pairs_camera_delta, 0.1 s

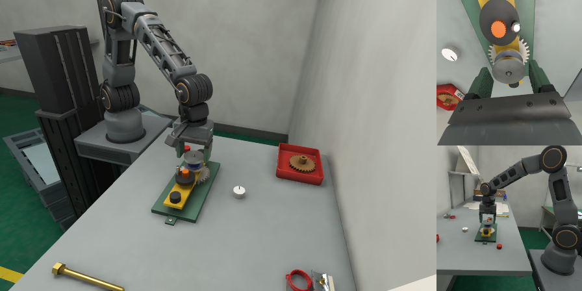R -70 23 686, -5 85 53, -97 -18 19, 68. Base. Camera 482, 5 -85 -53

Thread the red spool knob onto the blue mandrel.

position x=-7 y=-34 z=+16 rotation rx=+0.2 ry=-3.0 rz=-1.9 grip=-26 | base forward=+0 left=+0 turn_left=+0.0
